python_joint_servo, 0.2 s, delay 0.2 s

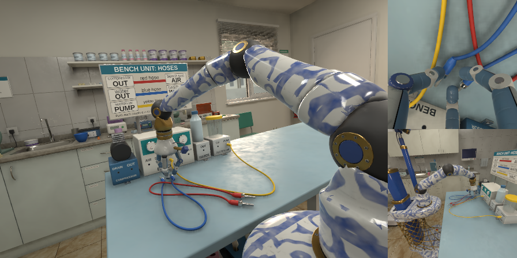R joints 17 55 51 81 -51 60 -45, 629 118 31, 14 -1 -99, 2 100 -1, 24, tips 0 -20 147, 17 10 146, -17 10 147. Torso joints 497. Base. Camera -29 306 299, 89 -43 -16, -45 -88 -12
arm.servo_j([0.299, 0.963, 0.894, 1.405, -0.894, 1.048, -0.794])
arm.gripper.move(0.024)
arm.move_thumb(0.000, -0.020, 0.147)
arm.move_index(0.017, 0.010, 0.146)
arm.move_middle(-0.017, 0.010, 0.147)
torso.move(0.497)
base.move(0.000, 0.000, 0.000)

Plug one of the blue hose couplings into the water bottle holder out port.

arm.servo_j([0.308, 0.979, 0.875, 1.430, -0.911, 1.009, -0.787])
arm.gripper.move(0.023)
arm.move_thumb(0.000, -0.019, 0.147)
arm.move_index(0.016, 0.009, 0.147)
arm.move_middle(-0.017, 0.010, 0.146)
